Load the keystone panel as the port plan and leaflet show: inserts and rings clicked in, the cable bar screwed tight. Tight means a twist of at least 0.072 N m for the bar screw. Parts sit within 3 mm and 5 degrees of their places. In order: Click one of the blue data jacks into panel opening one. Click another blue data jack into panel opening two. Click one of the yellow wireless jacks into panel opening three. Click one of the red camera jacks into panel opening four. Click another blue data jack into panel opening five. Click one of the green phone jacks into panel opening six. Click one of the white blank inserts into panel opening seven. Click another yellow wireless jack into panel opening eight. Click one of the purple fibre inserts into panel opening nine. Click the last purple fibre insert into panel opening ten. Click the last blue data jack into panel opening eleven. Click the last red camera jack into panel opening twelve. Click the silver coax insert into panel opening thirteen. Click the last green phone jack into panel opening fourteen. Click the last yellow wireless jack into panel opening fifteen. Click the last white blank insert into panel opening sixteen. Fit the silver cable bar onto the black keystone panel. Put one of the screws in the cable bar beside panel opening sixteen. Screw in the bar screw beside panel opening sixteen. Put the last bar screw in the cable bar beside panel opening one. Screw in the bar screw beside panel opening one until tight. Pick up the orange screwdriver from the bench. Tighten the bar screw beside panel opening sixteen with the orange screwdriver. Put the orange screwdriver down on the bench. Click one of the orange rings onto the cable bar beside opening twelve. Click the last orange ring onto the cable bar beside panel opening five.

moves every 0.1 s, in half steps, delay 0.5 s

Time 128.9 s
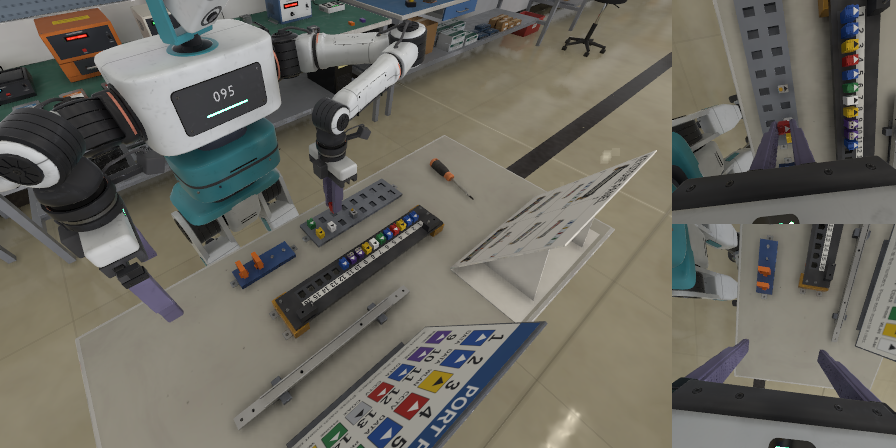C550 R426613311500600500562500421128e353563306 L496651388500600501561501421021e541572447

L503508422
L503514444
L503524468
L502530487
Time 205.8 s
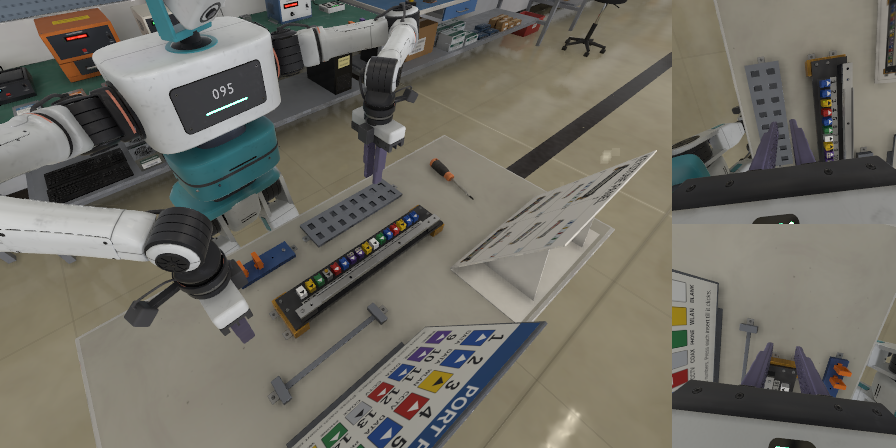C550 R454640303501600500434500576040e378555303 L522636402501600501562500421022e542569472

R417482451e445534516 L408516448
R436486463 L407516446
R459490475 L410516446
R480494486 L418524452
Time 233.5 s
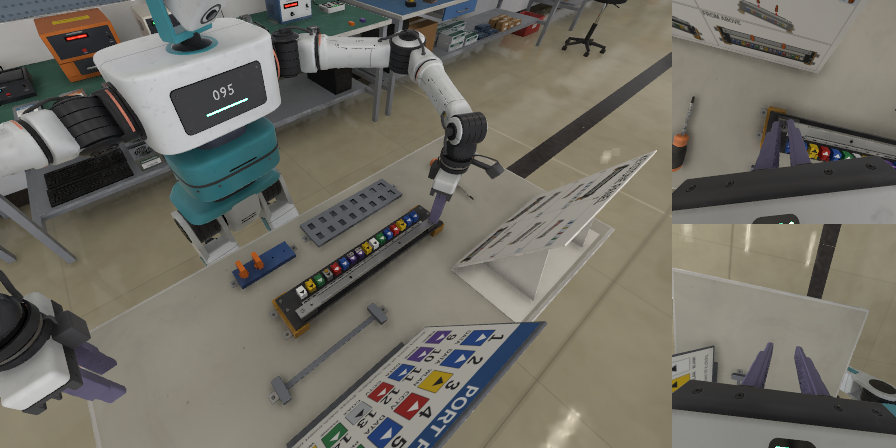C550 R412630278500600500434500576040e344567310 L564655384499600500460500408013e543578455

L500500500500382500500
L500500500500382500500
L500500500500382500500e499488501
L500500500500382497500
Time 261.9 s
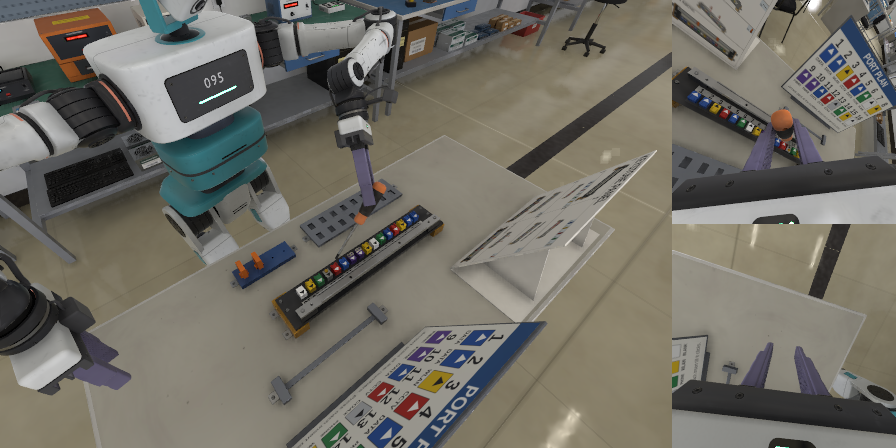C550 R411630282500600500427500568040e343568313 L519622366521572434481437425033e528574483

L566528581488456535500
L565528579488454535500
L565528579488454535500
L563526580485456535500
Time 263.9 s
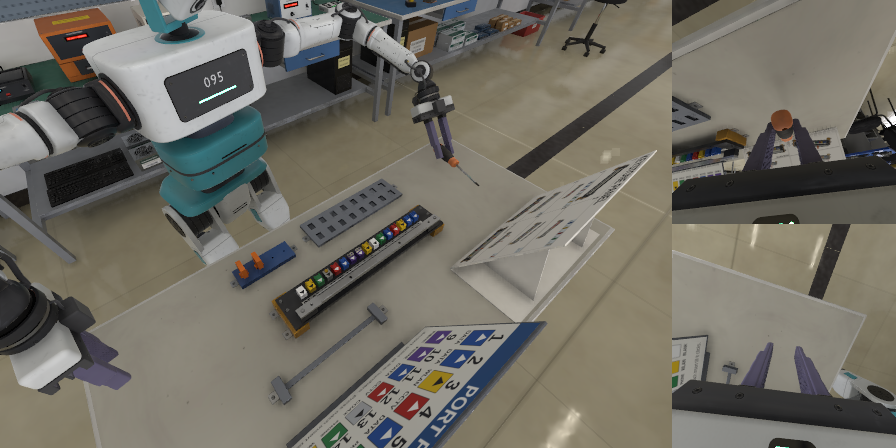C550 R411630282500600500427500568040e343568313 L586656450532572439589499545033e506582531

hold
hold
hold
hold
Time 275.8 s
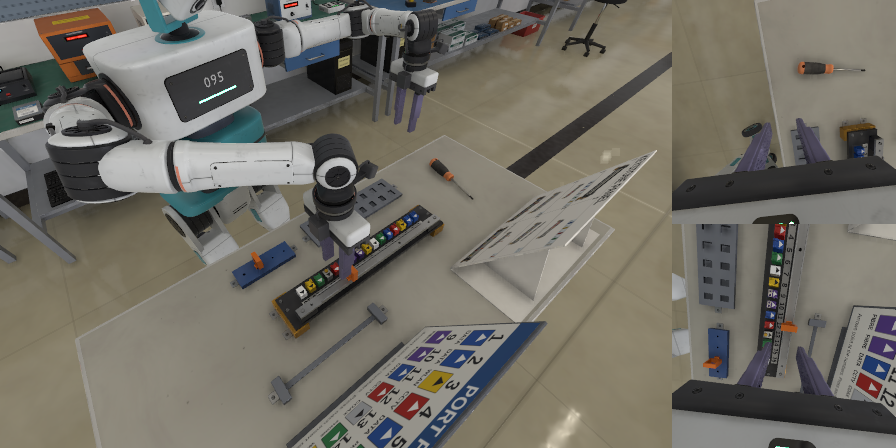C550 R496636333500600500561500421046e424562326 L548631454500600500561500421046e515579521

R405494447 L424504429e527500431
R407492449 L425504427e526500424
R405492450 L425506427e522500416
R407492449 L425506427e517500410
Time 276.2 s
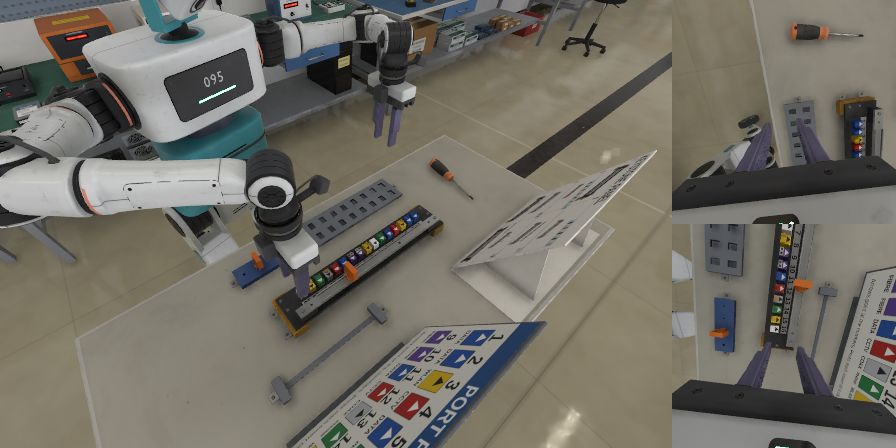C550 R476634322501600500561499421046e404560314 L531632438500600500561500421046e520579512

R407492449 L425504427e511498407
R407492449 L425504427e505498403
R407494449e457508506 L424504426e498496401
R411494451e427524514 L424506426
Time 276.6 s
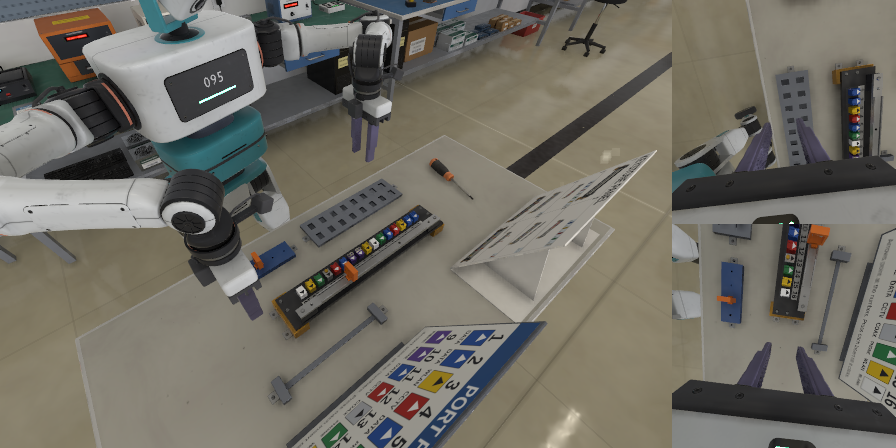C550 R455633310501600500561500421046e382560308 L514633421500600500561500421046e526579497

R419492457e431528516 L425504427
R440496468 L424504429
R463496479 L425504427
L425506427
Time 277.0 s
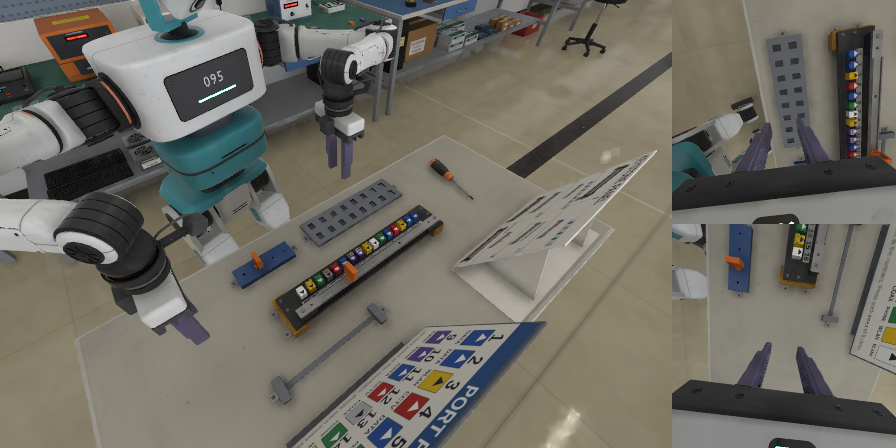C550 R435631299500600500561500421046e362563308 L498634405500600500561500421046e528578476

R497500497 L425506427
L425504427
L425504427
L425504427
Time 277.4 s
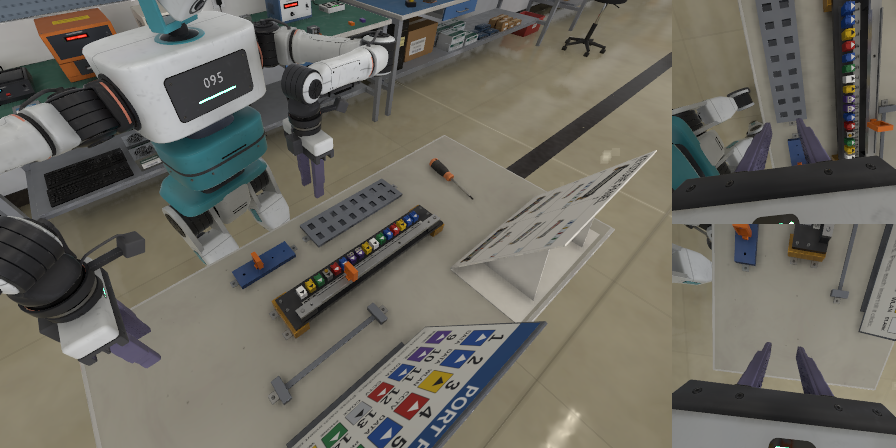C550 R420630291501600500562500421046e348568312 L483635391500600501561500421046e525578453

L429510432
L440524441
L455542455
L475564472
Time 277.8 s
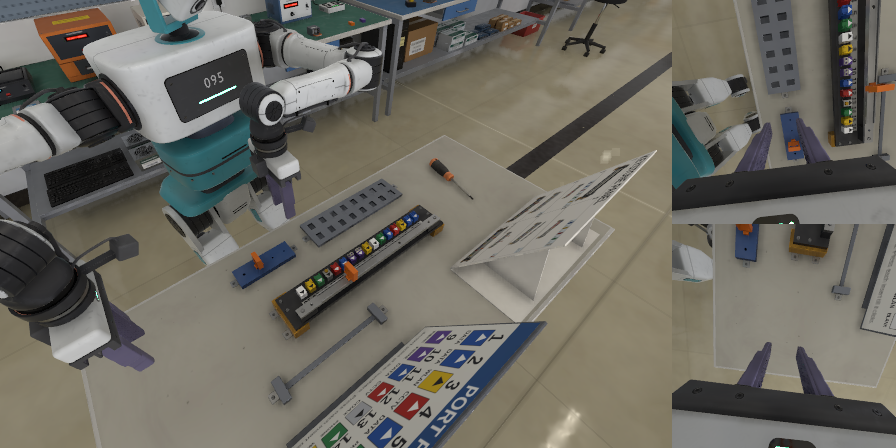C550 R418630290500600500561500421046e347568312 L466636375500600501561501421046e514577432

L489572488
L497560497
L501540499
L503520500
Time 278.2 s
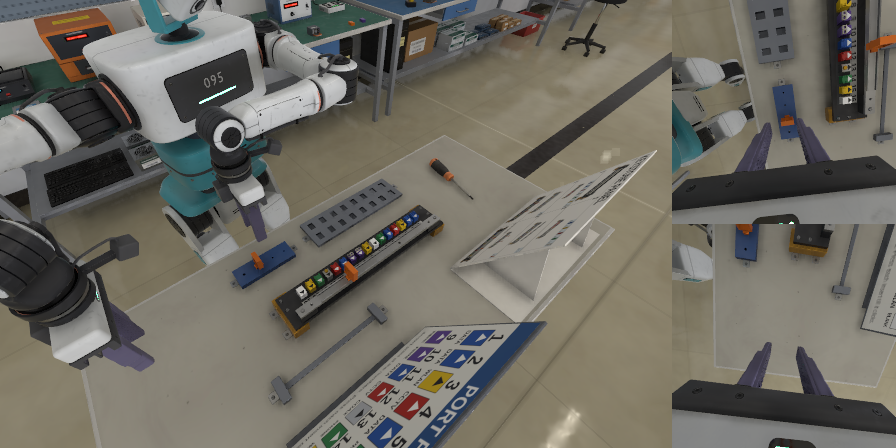C550 R418630290500600500561500421046e347568312 L450640359500600501561501421046e500578417

hold
L500500500
hold
L499506499
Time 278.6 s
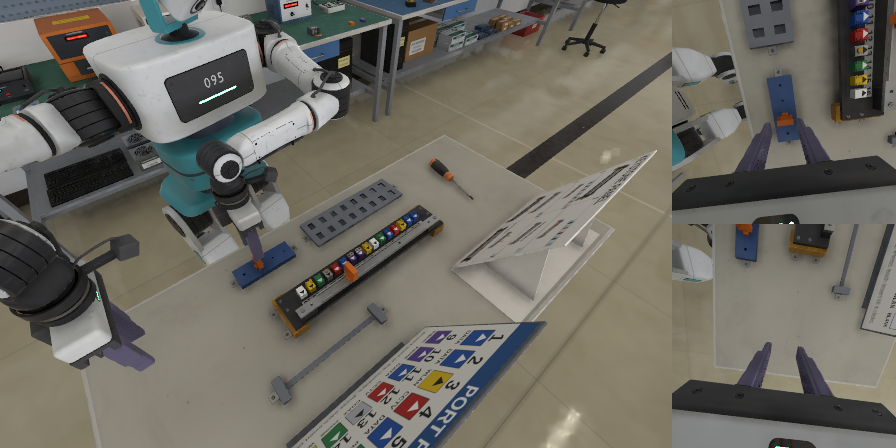C550 R418630290500600500561500421046e347568312 L447654356500600500561500421046e496584414

L497524497
L499538496
L500538497
L499528499
L500514500
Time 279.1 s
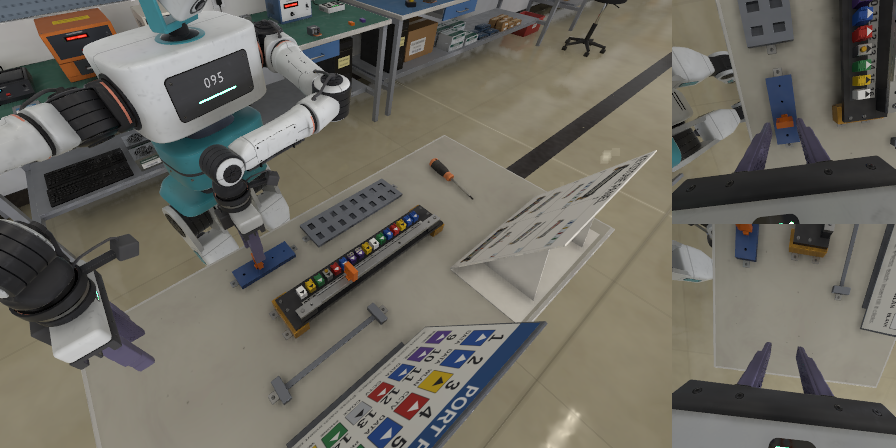C550 R418630290500600500561500421046e347568312 L448655356500600500561500421046e496586414

L500504500
hold
L500500500500500500460
L500500500500500500460
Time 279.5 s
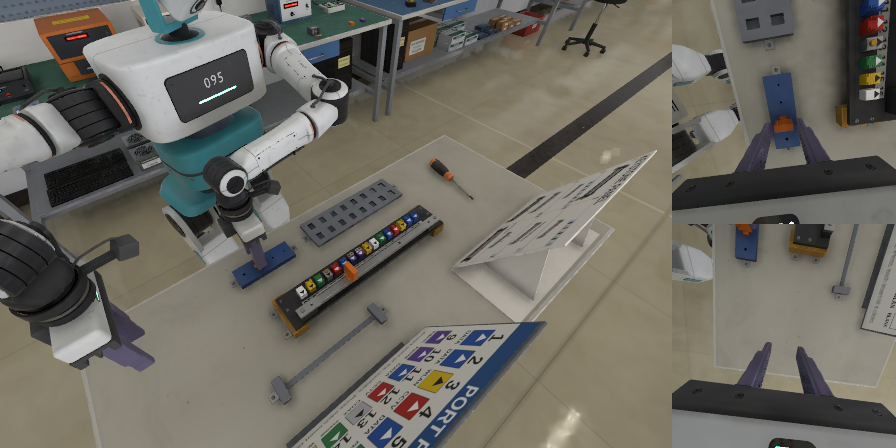C550 R418630290500600500561500421046e347568312 L447661356500600500561500421046e495589414

L500500500500500500460
hold
L500498500500500500490
L500498500500500500490
L500494500500500500490
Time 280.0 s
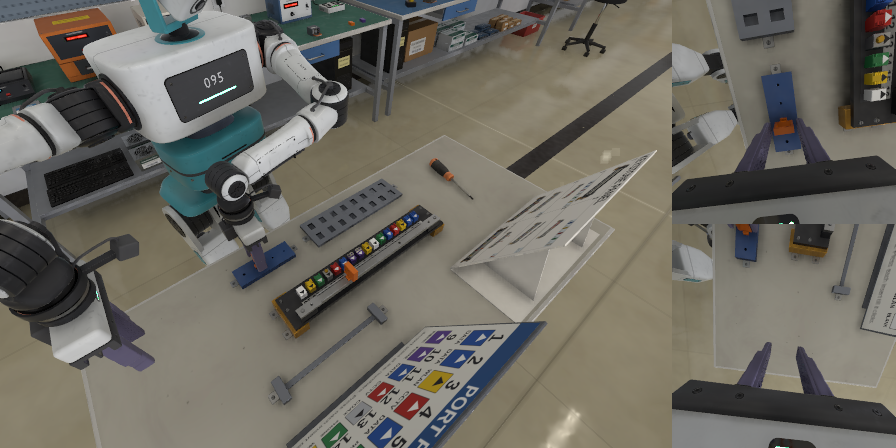C550 R418630290500600500561500421046e347568312 L447664356500600500561500421046e495590414

L500478500
L500456500
L500430500
L500414500
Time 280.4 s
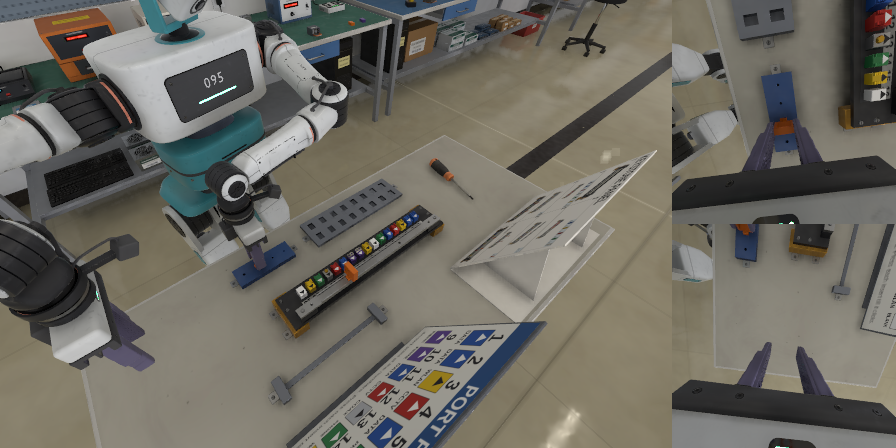C550 R418630290500600500561500421046e347568312 L447664356500600500561500421033e495590414

L504410502
L515424502
L540452502
L566476505
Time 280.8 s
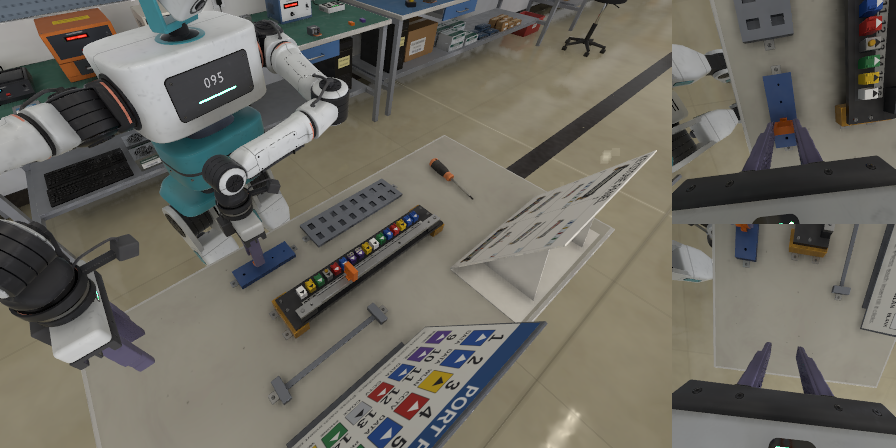C550 R418630290500600500561500421046e347568312 L447660356500600500561500421033e495587414

L589492507
L604500509
L608502511
L610500510
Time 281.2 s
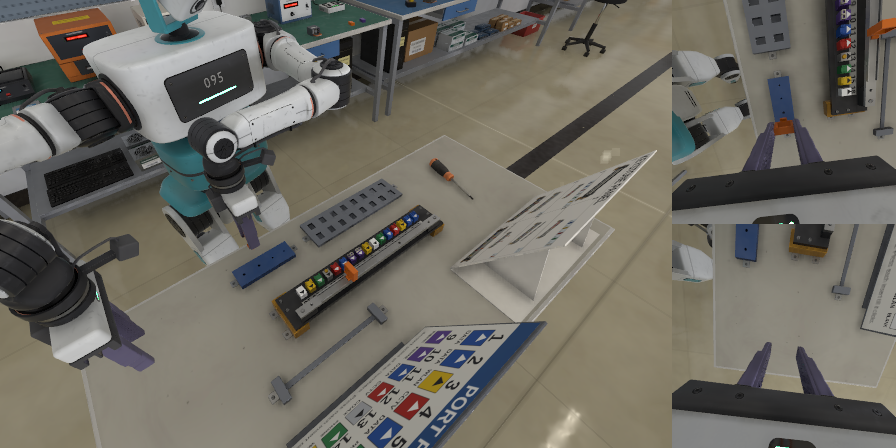C550 R418630290500600500561500421046e347568312 L449640356500600499561500421033e496578414

L609500508
L609500508
L608500511
L608500511
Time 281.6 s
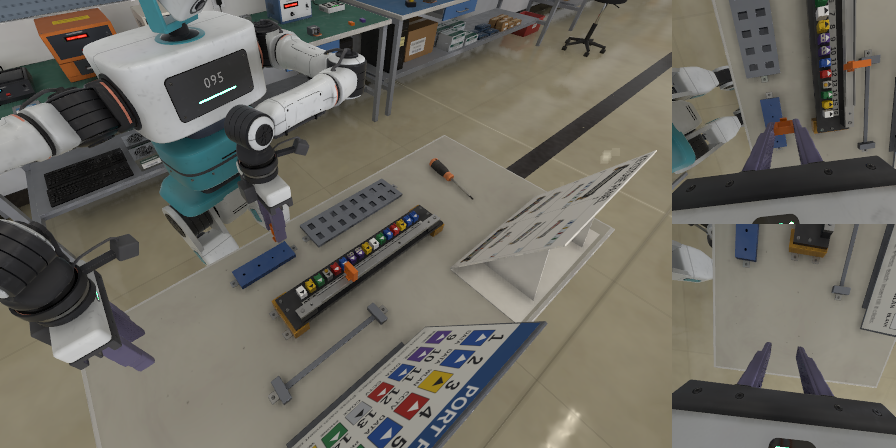C550 R418630290500600500561500421046e347568312 L464637357499600500561500421033e505576422

L609500508
L609500508
L610500510
L604500509
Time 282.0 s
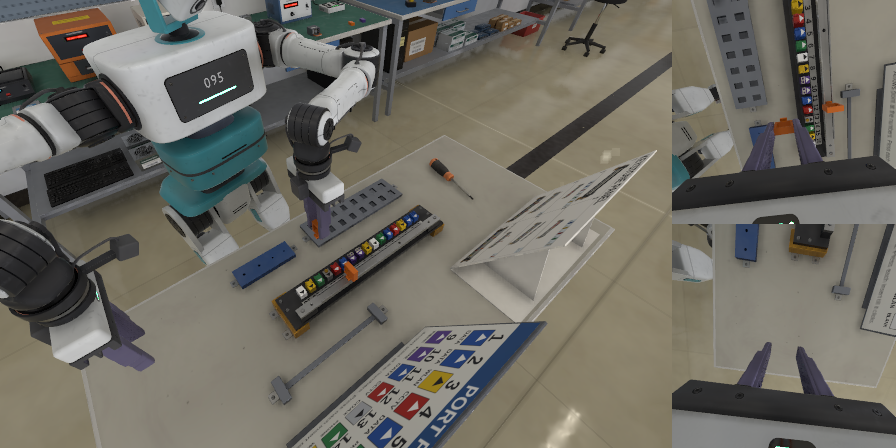C550 R418630290500600500561500421046e347568312 L488637359499600500561500421033e513577431

L592502507
L572506506
L542516503
L518522500
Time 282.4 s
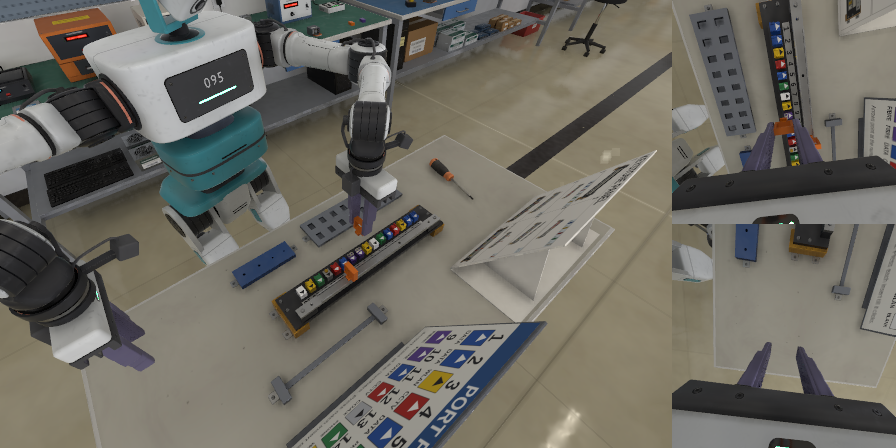C550 R418630290500600500561500421046e347568312 L515637362499600500561501421033e517576437

hold
hold
L500500500
hold
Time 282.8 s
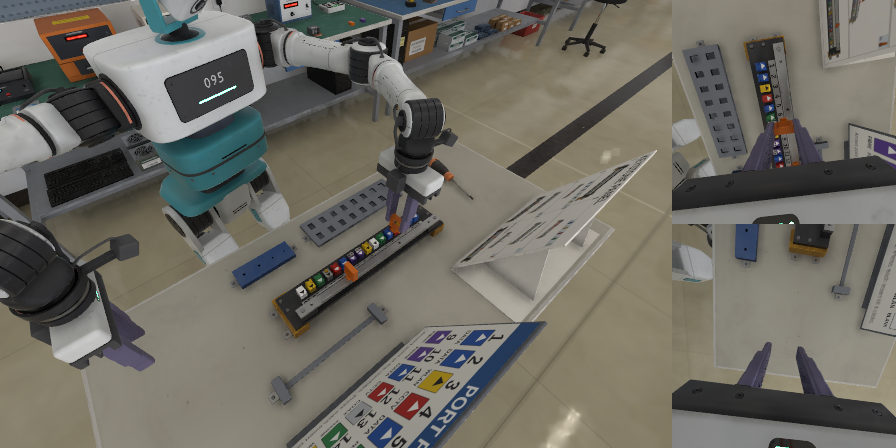C550 R418630290500600500561500421046e347568312 L535638364499600500561501421033e517576436

L500508500
L499526499500498500500
L500540500
L501538499
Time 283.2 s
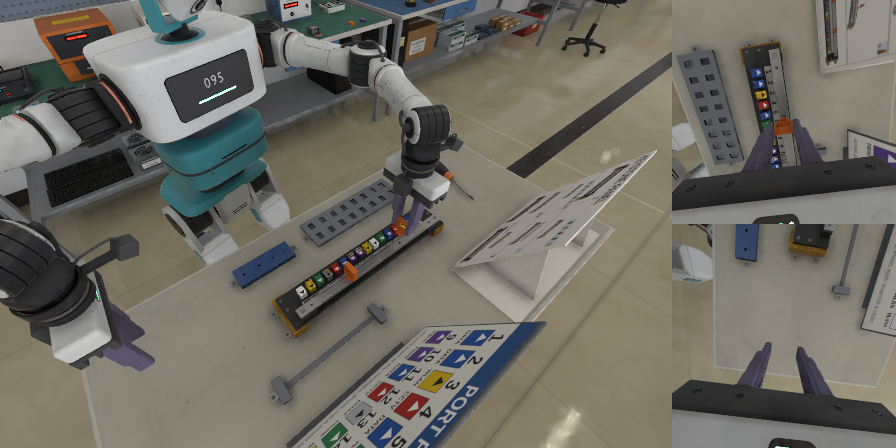C550 R418630290500600500561500421046e347568312 L538640364500600500561500421033e517577436

L501530499
L499524499
L500522500
L500522500
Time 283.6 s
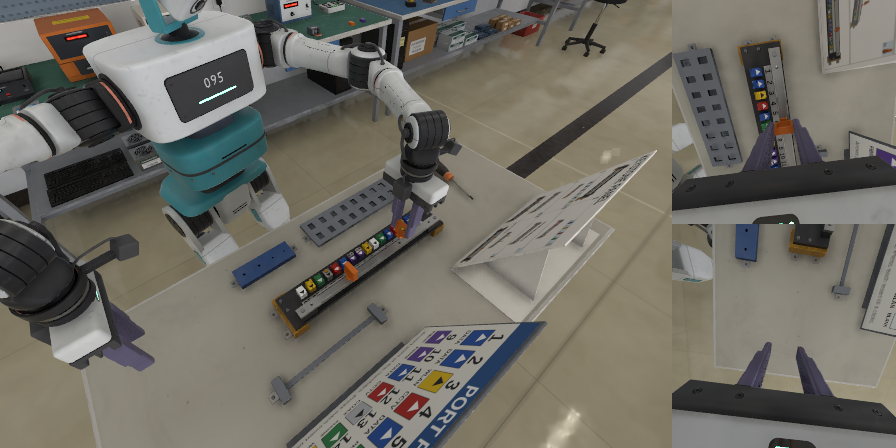C550 R418630290500600500561500421046e347568312 L538643364500600500562500421033e517579436

L500528500
L500528500
L499524501
L499516501
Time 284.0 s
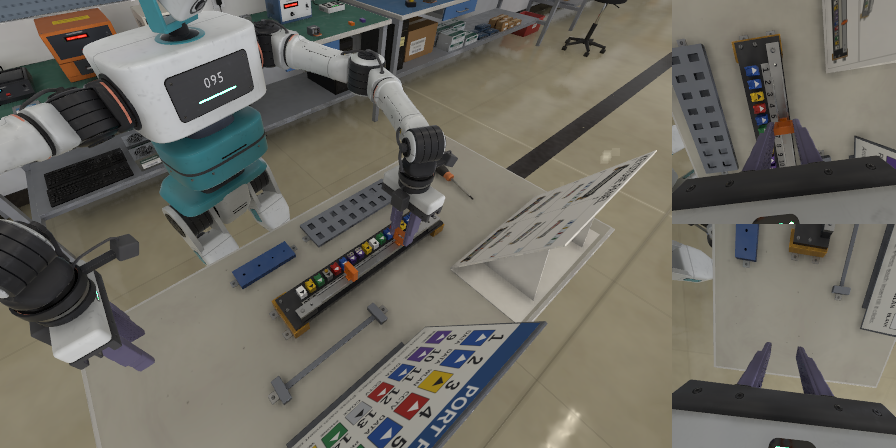C550 R418630290500600500561500421046e347568312 L538650364500600500562500422033e517582436

L499508501
L499500501
L499494501
hold
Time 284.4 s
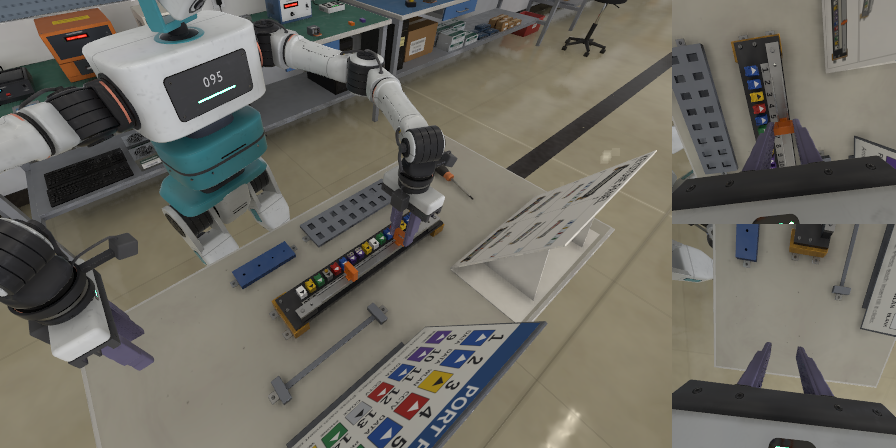C550 R418630290500600500561500421046e347568312 L538650364500600500562499422033e516582436

hold
L499498501500500500500
hold
hold
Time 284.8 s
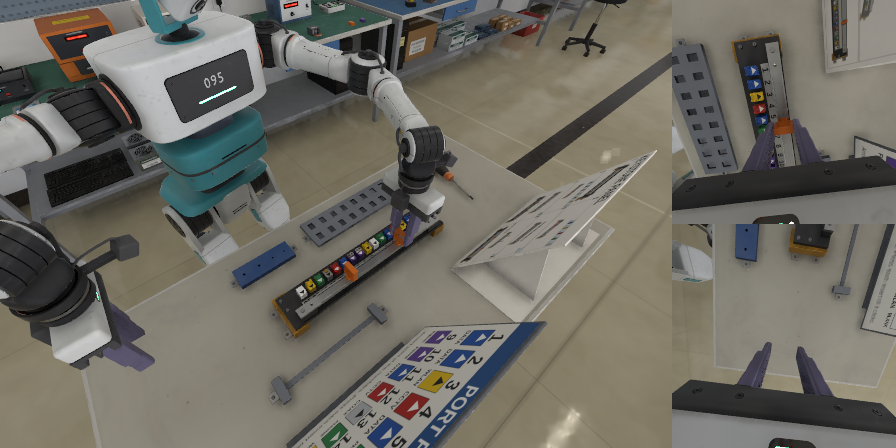C550 R418630290500600500561500421046e347569312 L538650364500600500562500422033e517582436

hold
L500500500500500500500
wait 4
L500500500500500500513
hold
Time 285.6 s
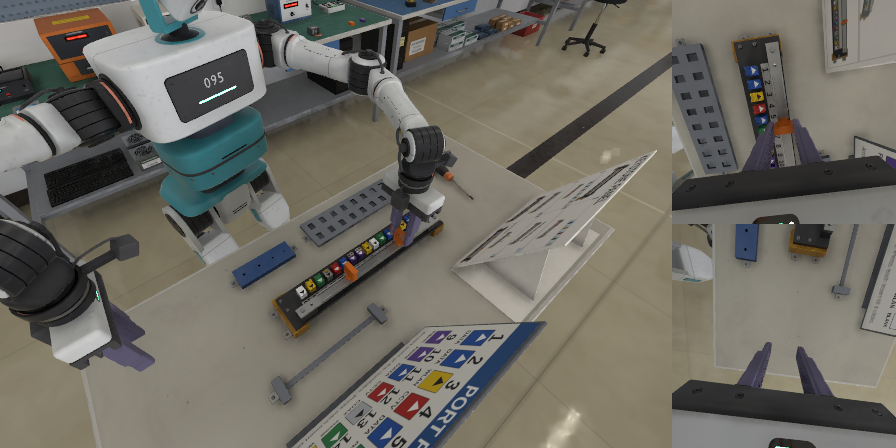C550 R418630290500600500561500421046e347568312 L538650364500600499562499422033e517582436

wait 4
L500488500
L499464501
L494444508
L480440523
L465446542501500501500
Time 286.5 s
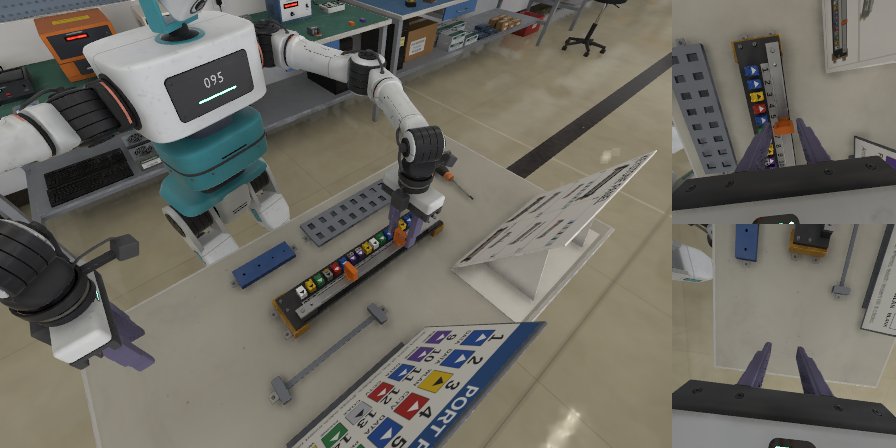C550 R418630290500600500561500421046e347568312 L538650364500600500562499422046e517582436

L447458563
L436466578
L430470584
L430470584
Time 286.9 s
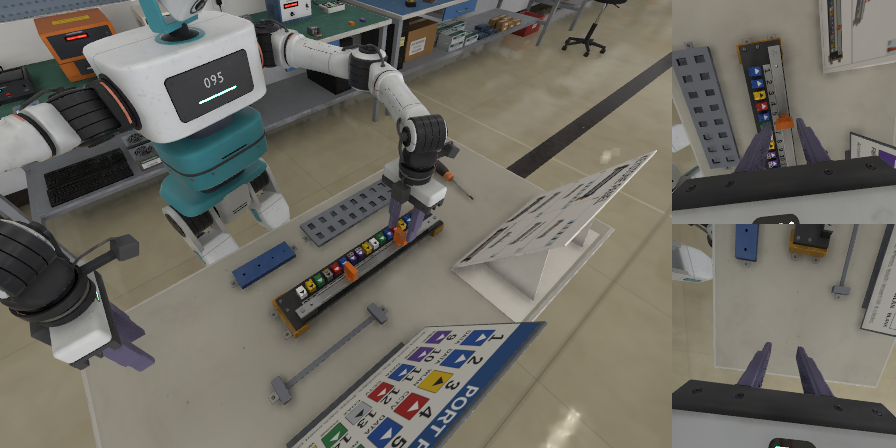C550 R418630290500600500561500421046e347568312 L537643364500600499562499421046e518579437

L430470584
L428472582
L430472581
L439474570
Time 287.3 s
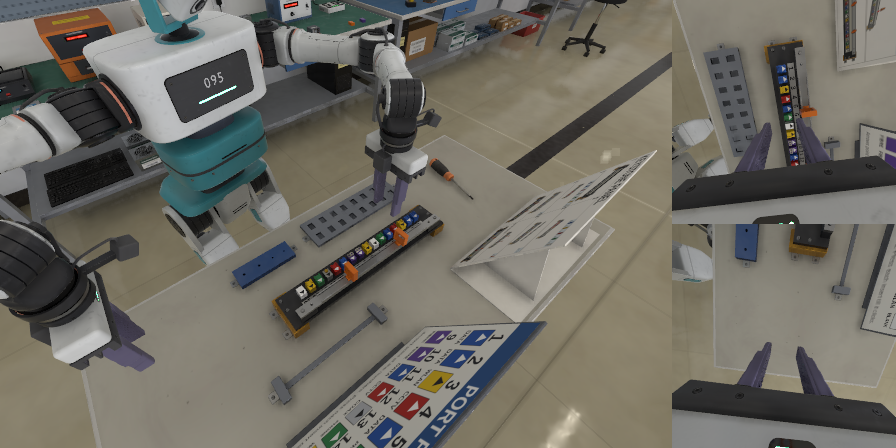C550 R418630290500600500561500421046e347568312 L528634374501600499562499421046e524575452

L456480553
R500500500 L473490532
hold
L497500503
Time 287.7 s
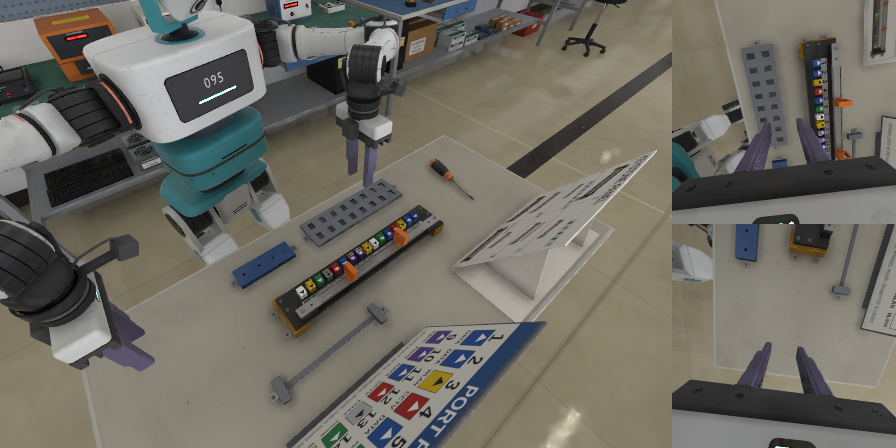C550 R418630290500600500561500421046e347568312 L511627395501600499562499421046e528573467

hold
hold
hold
hold
